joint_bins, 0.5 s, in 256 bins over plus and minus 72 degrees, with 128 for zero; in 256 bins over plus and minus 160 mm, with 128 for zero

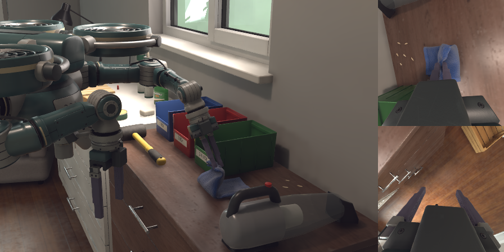R joints 84 46 -73 102 -91 103 -125, 349 -190 963, 0 0 -100, 0 -100 0, 80. L joints 88 44 -93 85 75 -63 -9, 491 194 923, 43 -10 -90, -75 -60 -29, 7. Torso joints 532. Camera 810 -965 1445, -32 89 -32, 94 34 1

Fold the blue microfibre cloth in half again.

128 128 128 128 128 128 128 255 124 125 127 118 123 135 123 16 128
